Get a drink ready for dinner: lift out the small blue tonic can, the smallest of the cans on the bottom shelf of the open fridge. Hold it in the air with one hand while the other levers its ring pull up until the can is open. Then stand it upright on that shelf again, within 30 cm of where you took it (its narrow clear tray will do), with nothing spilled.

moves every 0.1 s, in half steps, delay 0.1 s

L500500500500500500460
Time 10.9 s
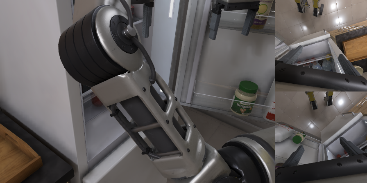C534 R570567425500600500407500463110e634529395 L493558388501600500407501463110e489535324

L492510495506500502460
L479528486515502507460
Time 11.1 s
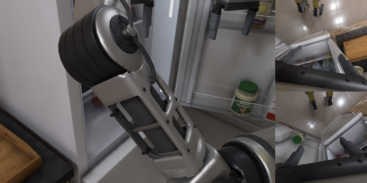C534 R570567425500600500407500463110e634529395 L493558388500600501407501463095e489535324

L466544476523504510482
L462556475531504510500
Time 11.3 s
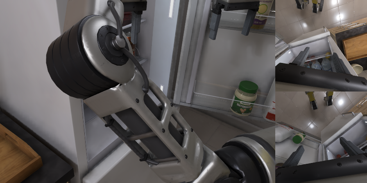C534 R571567425500600500407500463110e634529395 L490562386497600507407500464067e487536319

L464562477535506509500
L471562482535508507500
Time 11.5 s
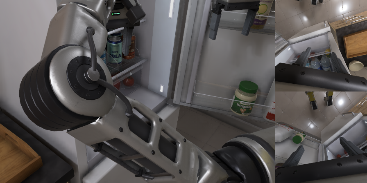C534 R571567425500600500407500463110e634529395 L486569384494598520406501465062e481542310

L479562488533510508500
L483562493532512506500
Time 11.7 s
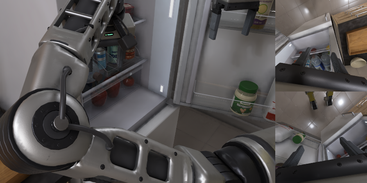C534 R570567425500600500407500463110e634529395 L483575382492594533405503469062e475551301

L490562499534512503500
L496562504534514502500
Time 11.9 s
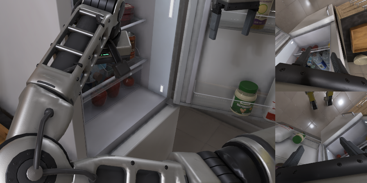C534 R571567425500600500407500463110e634529395 L481582381492589545404504474062e470562296

L503562510532514500500
L507562516532514498500
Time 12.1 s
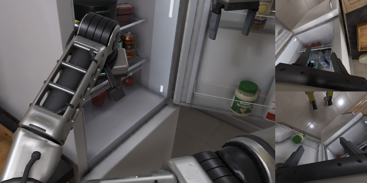C534 R570567425500600500407500463110e634529395 L481589382494582557402507480062e466576292

L512560523532516496500
L518560529532516496500e514630501
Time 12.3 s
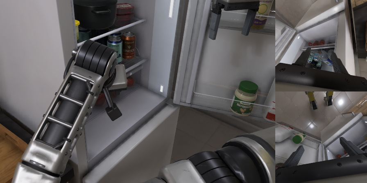C534 R571567425500600500407500463110e634529395 L482596384498574567401510486062e464592292

L525560536532516496500e526616498
L529560544532516494500
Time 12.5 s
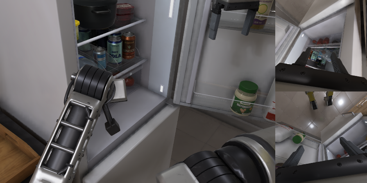C534 R570567425500600500407500463110e634529395 L485602388504565576401513494062e465607292

L534558558531514492500
L537556569531512492500
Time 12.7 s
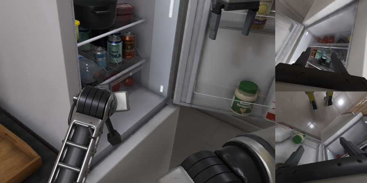C534 R571567425500600500407500463110e634529395 L488609393510555583401516502062e469619292

L538550581530508494500
L535542590528502496500e505538544
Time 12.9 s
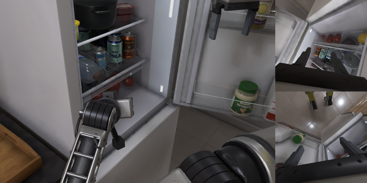C534 R571567425500600500407500463110e634529395 L493615401515545588402519508062e472626292

L529532594524494498500e511558571
L523522601520486501500e529578596
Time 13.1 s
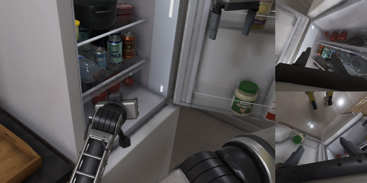C534 R571567425500600500407500463110e634529395 L496619411516536592402519509062e472630296

L516512603518478503500e548582611
L507506602514472505500e563576616
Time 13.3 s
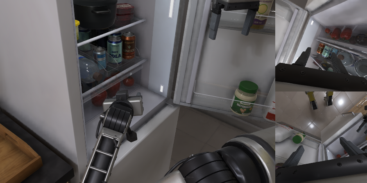C534 R570567425500600500407500463110e634529395 L499620423510528595402518505062e475638306

L497498594511468507500
L490492585509466507500
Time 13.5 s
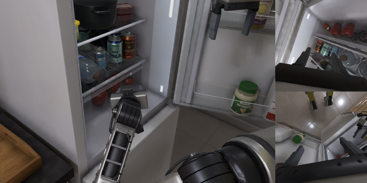C534 R570567425500600500407500463110e634529395 L500621433499523597401516496062e482647319

L483488575507464508500
L479486566503462508500
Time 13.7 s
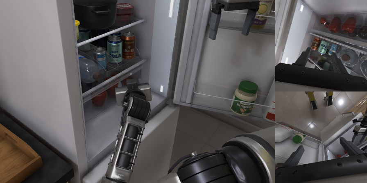C534 R571567425500600500407500463110e634529395 L499619442487520597402513484062e489651331

L474484560501462508500
L474482554499462508500
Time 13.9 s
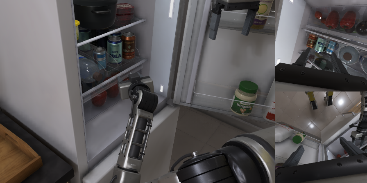C534 R571567425500600500407500463110e634529395 L497618449473518594405510471062e496653341

L471480548498462506500
L471478544498462506500
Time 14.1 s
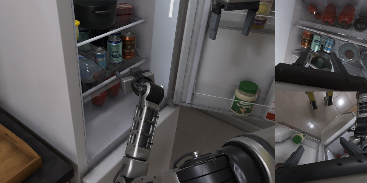C534 R570567425500600500407500463110e634529395 L494615455459518590410507458062e502652349

L471478540496464506500
L471478538494464506500
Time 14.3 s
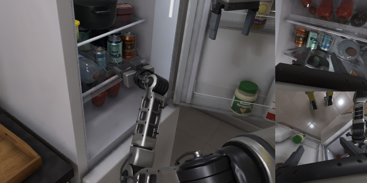C534 R570567425500600500407500463110e634529395 L491613460447517583416505445062e507649357

L474480532496468506500
L480482524498474504500
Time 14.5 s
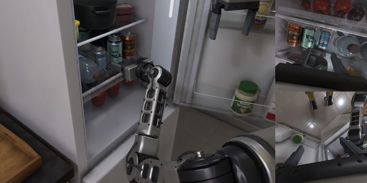C534 R570567425500600500407500463110e634529395 L488611464436517575424502435062e510645365

L487490513498484502500
hold
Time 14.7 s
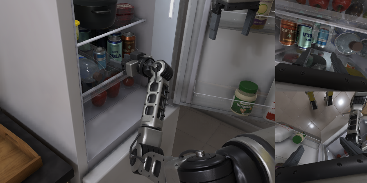C534 R571567425500600500407500463110e634529395 L486609467429517569430501428062e513641369

L498500500
L498498500500500500500
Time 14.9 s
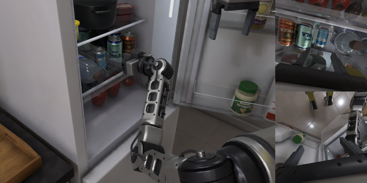C534 R571567425500600500407500463110e634529395 L486609467429517568431500428062e513640371

hold
L487504511
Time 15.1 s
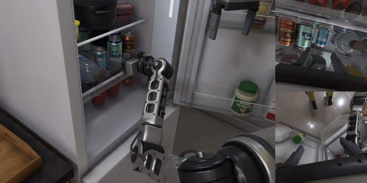C534 R571567425500600500407500463110e634529395 L486609467429517568431500428062e513640371

L468506530
L451508546
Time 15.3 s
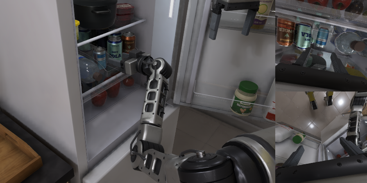C534 R571567425500600500407500463110e634529395 L484609469429517568431500428062e513639371

L444508550
L447508548
